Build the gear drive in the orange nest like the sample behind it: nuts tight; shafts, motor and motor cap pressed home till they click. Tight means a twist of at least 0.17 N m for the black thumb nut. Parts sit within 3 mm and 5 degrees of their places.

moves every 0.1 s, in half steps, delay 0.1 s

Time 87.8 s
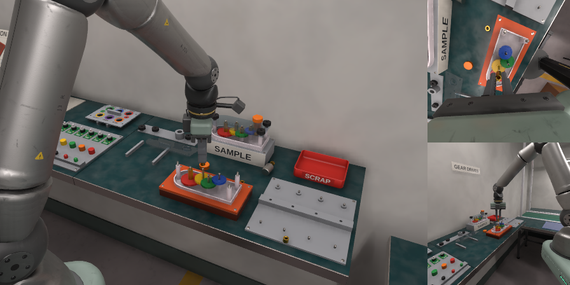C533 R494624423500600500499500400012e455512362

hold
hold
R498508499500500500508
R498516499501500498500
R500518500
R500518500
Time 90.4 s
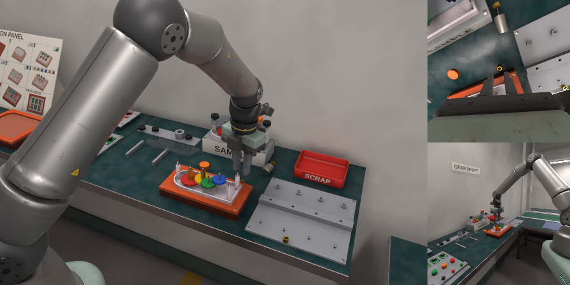C533 R521641429500600500578500437023e482530367

R500510500
hold
R500500500500500500500
hold
R500502500
R500514500
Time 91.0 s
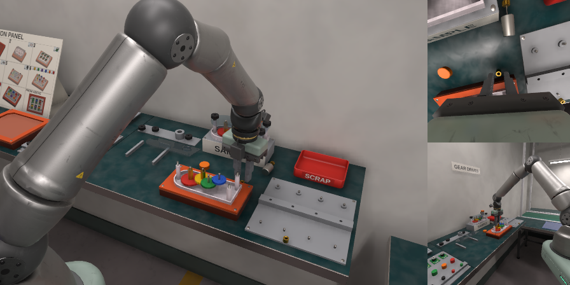C533 R521643429500600500581500442023e482530368

R498524499
R498518499
R500508500
R502508501
R502510501
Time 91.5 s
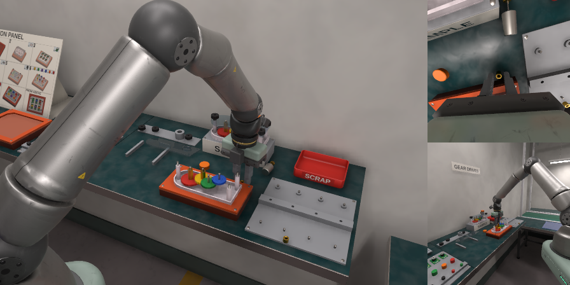C533 R521647429500600500581500442023e484532369

hold
hold
R501500498500500500477
hold
R500500500
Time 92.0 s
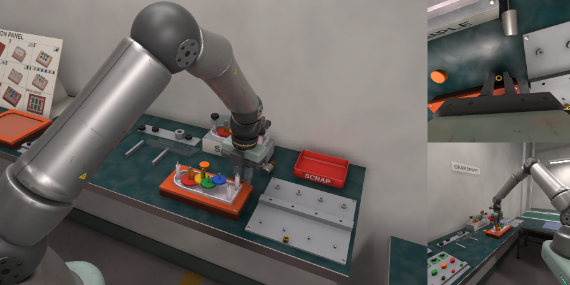C533 R521648429500600500581500442012e484533369

hold
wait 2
R500480500
R498458499
R492434494
R482418490
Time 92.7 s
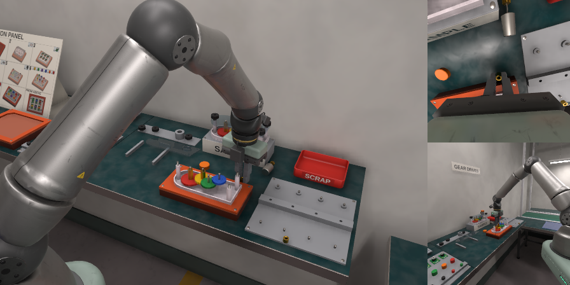C533 R521642428500600500581500442012e480528366

R460418480
R438432470
R423454460e443448456
R418476456
R436498466
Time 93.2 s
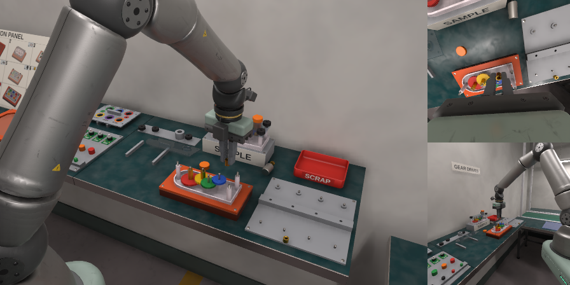C533 R505624421501600500581499442012e465514356

R460512480
R484512492
R495504497
hold
hold
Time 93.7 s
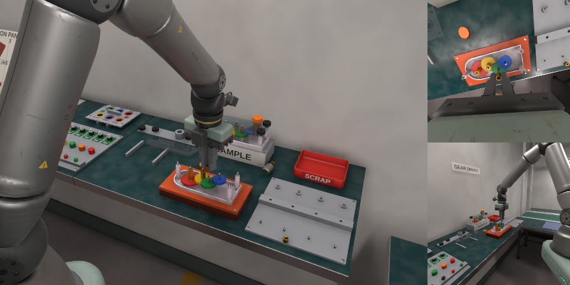C533 R498626417500600500581500442012e462512354

R502508501
R500516500
R500518500
R500516500501500498500
R502528501
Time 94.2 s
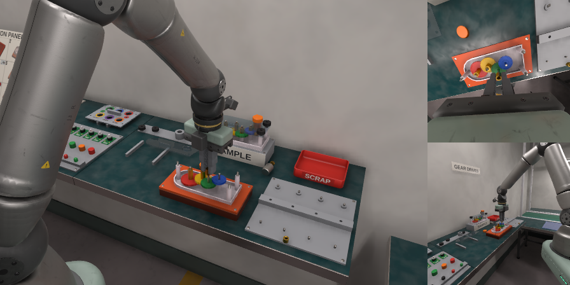C533 R498629417500600500581500442012e463513356

R500538500500500500510
R500528500500500500506
hold
hold
R500500500
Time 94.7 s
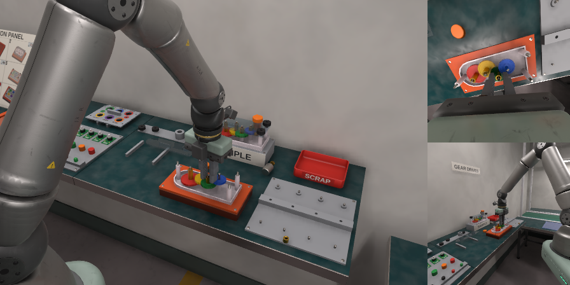C533 R498635417501600500581499442018e466515358

hold
hold
R500476500
R505454496500500500505
R527452478
R555464455
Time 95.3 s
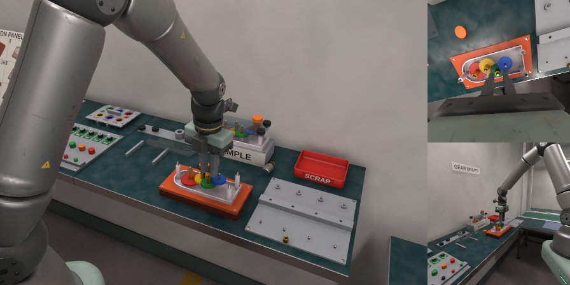C533 R500627415501600500581499442023e463512354

R573480439
R582496430e528506466
R586508428499500502500
R586512428
R583518431
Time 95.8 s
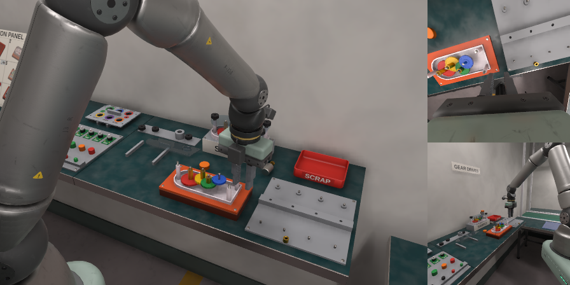C533 R523626396500600500581500442023e470514345

R582526430
R576542435
R567558444
R545562463
R522556481
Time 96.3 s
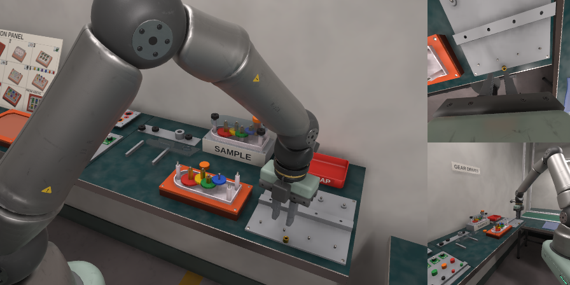C533 R541639380500600500581500442023e483522341

R506532495
R500510500
hold
R500500500
R502502501
R500512500
